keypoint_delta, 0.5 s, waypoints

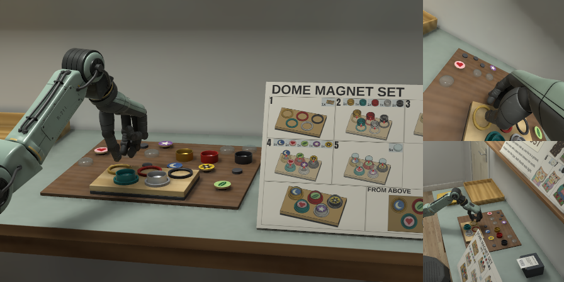R -226 547 1549, -1 100 0, 55 1 83, 16, tips 20 39 149, 31 74 150, 8 73 150, -13 49 80. Base. Camera 622, -1 32 95, 100 3 0

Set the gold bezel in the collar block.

R626509607480500471520500529t500482500i500517500m500518500r500500500
